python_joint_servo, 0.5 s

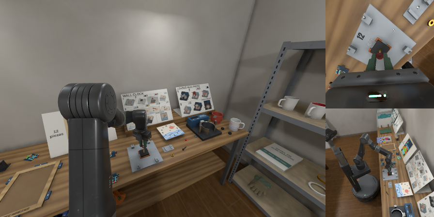R joints 47 36 82 0 62 29, 362 -417 82, 0 0 -100, -97 -26 0, 21. Torso joints 360. Base. Camera -109 -71 633, 59 -68 -44, -76 -65 0
arm.servo_j([0.816, 0.629, 1.424, -0.002, 1.084, 0.498])
arm.gripper.move(0.021)
torso.move(0.360)
base.move(0.000, 0.000, 0.000)

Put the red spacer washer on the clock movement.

arm.servo_j([0.818, 0.644, 1.436, 0.000, 1.057, 0.493])
arm.gripper.move(0.016)
